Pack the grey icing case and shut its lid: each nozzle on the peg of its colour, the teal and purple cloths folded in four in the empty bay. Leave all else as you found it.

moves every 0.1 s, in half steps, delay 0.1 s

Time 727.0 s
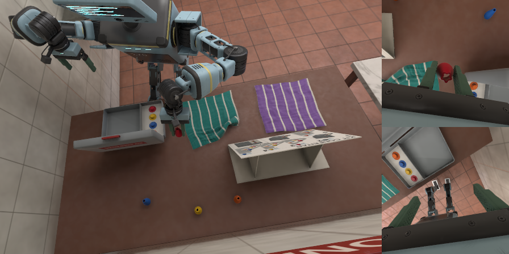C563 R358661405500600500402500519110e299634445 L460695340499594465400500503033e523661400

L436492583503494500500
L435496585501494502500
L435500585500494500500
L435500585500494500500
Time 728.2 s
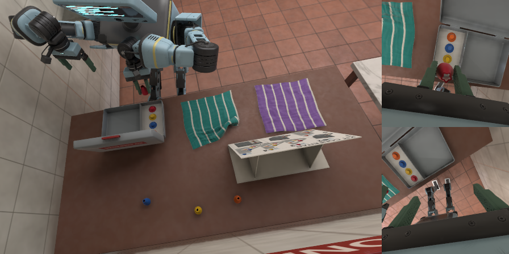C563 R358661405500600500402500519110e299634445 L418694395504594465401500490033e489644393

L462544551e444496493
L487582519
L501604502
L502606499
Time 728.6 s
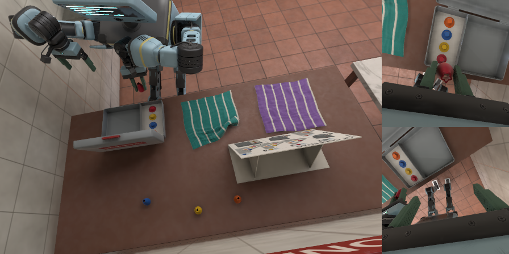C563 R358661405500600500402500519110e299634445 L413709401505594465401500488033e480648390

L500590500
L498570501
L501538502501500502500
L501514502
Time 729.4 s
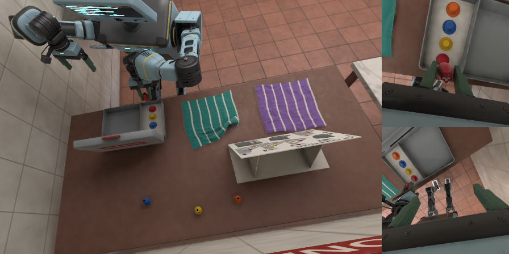C563 R358661405500600500402500519110e299634445 L413726401504594466401500488033e477657386

L506554481e504528492
L502554486
L503552493
L500548497
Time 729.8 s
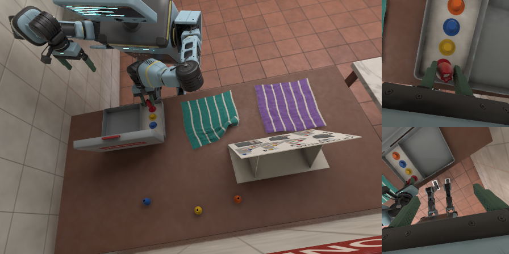C563 R358661405500600500402500519110e299634445 L414737398504594466401500488033e477664384

L500538500
L500530500
L500524500
L498522501
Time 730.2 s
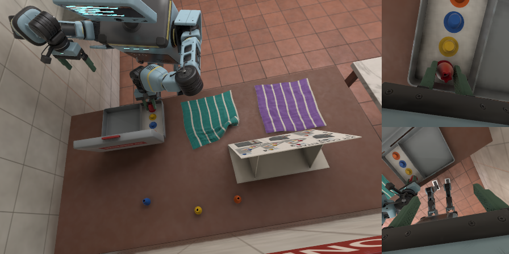C563 R358661405500600500402500519110e299634445 L414745398504594466401500488033e476669383

L498514501
L500506500
hold
hold
L500500500500500500490
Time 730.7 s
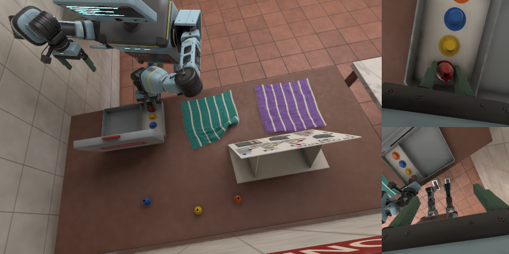C563 R358661405500600500402500519110e299634445 L414746398504594466401500488033e476670383

L500500500500500500490
L500500500500500500514
L500498500
hold
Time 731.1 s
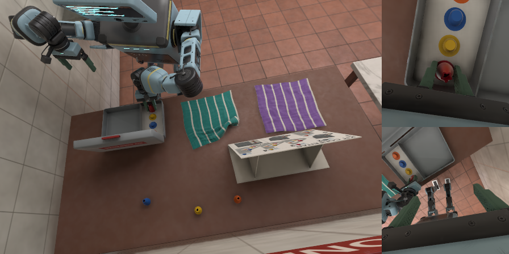C563 R358661405500600500402500519110e299634445 L414746398504594466401500488047e476670383

hold
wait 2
L500486500
L500458500
L500436500e513452508
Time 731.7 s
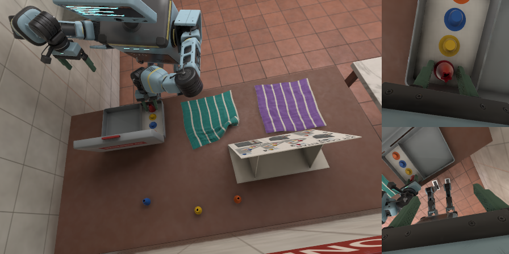C563 R358661404500600500402500519110e299634445 L414744398504594466401500488047e477668383

L500426500
L506424498
L515426494
L537436484502498499500
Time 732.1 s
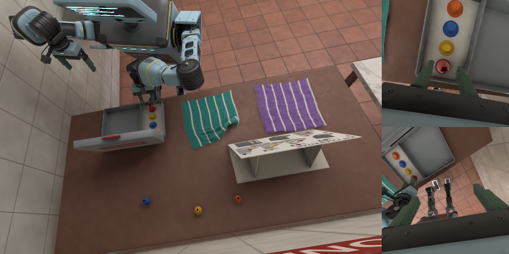C563 R358661405500600500402500519110e299634445 L415728398504594466401500488047e482658386

L564450473500494500500
L584462466499492498500e603482526
L594470464499492498500e609492534
L596472463500492500500e612504542
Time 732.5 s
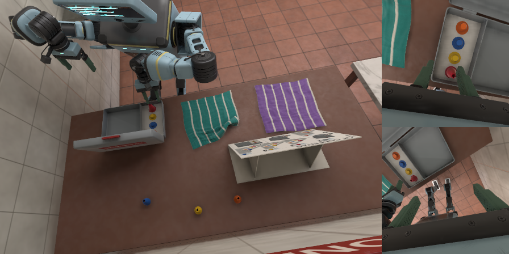C563 R358661405500600500402500519110e299634445 L429718392505594466401500484047e502654391

L596472463500492500500e606512548
L593470462499492498503e600510552
L593470462499492498500e592512558
L593470462500492500500
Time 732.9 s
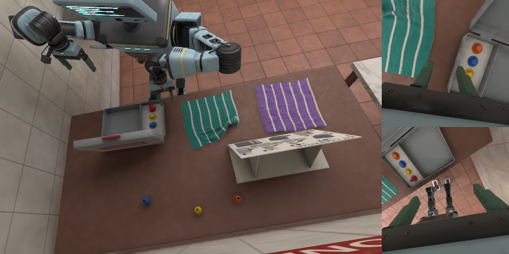C563 R358661405500600500402500519110e299634445 L449711384507594466402500478050e524657403

L596472463502492499500
L596472463500490497500
L593472462499490498500
L593470462499492498500
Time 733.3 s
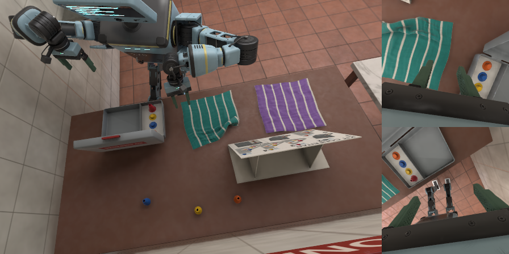C563 R358661405500600500402500519110e299634445 L470705376509594468404500472050e540663416

L596470463499492498500
L594470464500492500503e534516549
L593470462500492500500
L593470462499492498500
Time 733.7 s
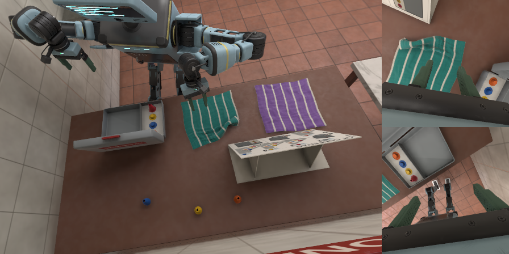C563 R358661405500600500402500519110e299634445 L490699368511594468406500467053e548667426

L595472461499492498500
L595472461499492498500
L594472464499492498500
L588472466499492498503
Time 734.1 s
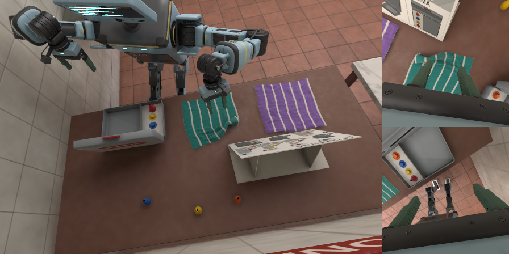C563 R358661405500600500402500519110e299634445 L511693360513594469408500462053e551670431

L576476469500492500500
L553482478
L525492490
hold
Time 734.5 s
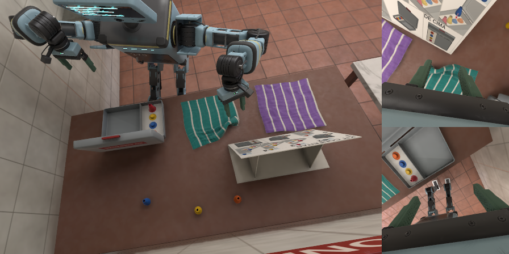C563 R358661405500600500402500519110e299634445 L525689355514594469409500458056e551671432

hold
hold
hold
hold
B501502497
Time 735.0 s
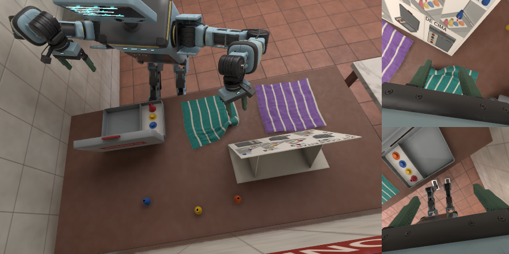C563 R358661405500600500402500519110e299634445 L525689355514594469409500458056e551671432

B504507487
B509515473
B514523461
B518528452
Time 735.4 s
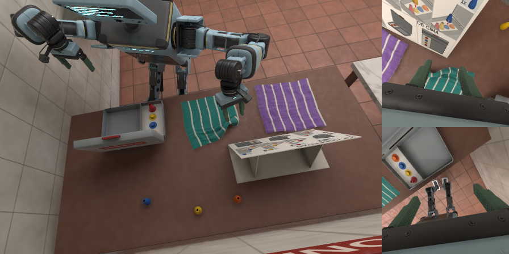C563 R356661405500600500403500526110e301634449 L519688343512594468407500464056e551671418

B520530447
B520530446
B519528449
B516524456
